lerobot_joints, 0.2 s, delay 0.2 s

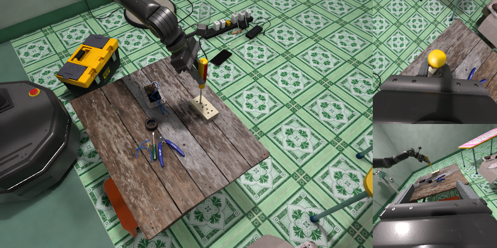R joints 45 0 50 90 -85 114, 617 50 558, -9 99 -7, 94 6 -34, 110. L joints -2 74 83 54 -56 36, 478 696 514, 47 33 -82, 59 -81 1, 27. Torso joints 311. Camera 880 339 1080, -43 31 -85, 59 81 0
{"right_j1.pos": 45.2, "right_j2.pos": 0.4, "right_j3.pos": 50.1, "right_j4.pos": 90.0, "right_j5.pos": -85.3, "right_j6.pos": 114.0, "right_grip.pos": 100, "left_j1.pos": -2.1, "left_j2.pos": 73.6, "left_j3.pos": 83.3, "left_j4.pos": 54.4, "left_j5.pos": -55.5, "left_j6.pos": 36.1, "left_grip.pos": 25, "t1.pos": 311.0}

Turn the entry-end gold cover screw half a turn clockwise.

{"right_j1.pos": 45.2, "right_j2.pos": 0.4, "right_j3.pos": 50.0, "right_j4.pos": 90.0, "right_j5.pos": -85.2, "right_j6.pos": 114.0, "right_grip.pos": 100, "left_j1.pos": -4.4, "left_j2.pos": 76.1, "left_j3.pos": 77.4, "left_j4.pos": 73.6, "left_j5.pos": -47.7, "left_j6.pos": 6.5, "left_grip.pos": 0, "t1.pos": 310.8}
